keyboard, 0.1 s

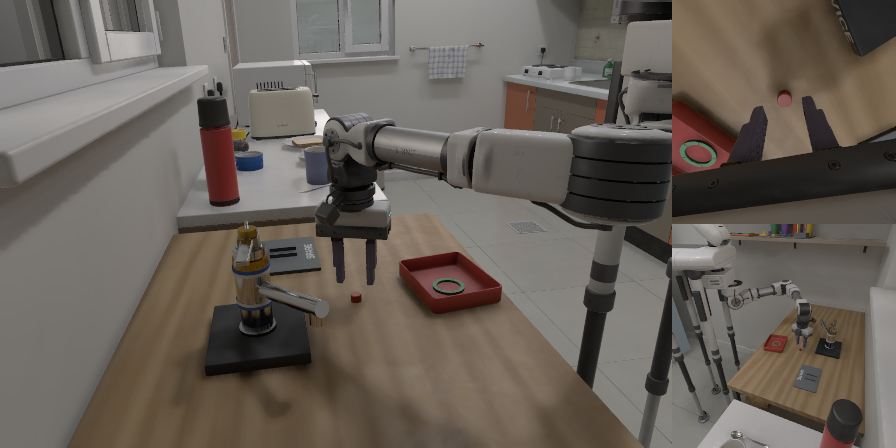R 15 366 735, 0 100 -1, -97 0 24, 38. Base. Camera 413, -2 35 94, 100 5 0

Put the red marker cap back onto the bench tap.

> f1
